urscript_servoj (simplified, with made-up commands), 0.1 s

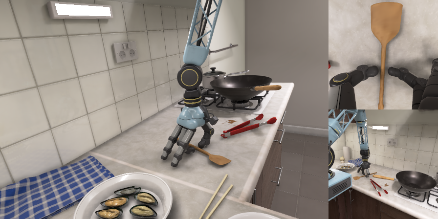R joints -9 43 5 118 -9 19 -45, 609 126 -3, 0 0 -100, 41 91 0, 22, tips 0 -24 157, 30 125 157, 0 22 160, -30 125 157. Torso joints 636. Camera 310 746 390, 53 -79 -31, -84 -52 -12
servoj([-0.1581, 0.7528, 0.0800, 2.0575, -0.1634, 0.3389, -0.7800])
rq_move(218)
set_thumb([0.000, -0.024, 0.157])
set_index([0.030, 0.125, 0.157])
set_middle([0.000, 0.022, 0.160])
set_ring([-0.030, 0.125, 0.157])
set_torso([0.636])

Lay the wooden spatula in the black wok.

servoj([-0.1569, 0.7515, 0.0811, 2.0578, -0.1633, 0.3402, -0.7805])
rq_move(221)
set_thumb([0.000, -0.022, 0.158])
set_middle([0.000, 0.021, 0.160])
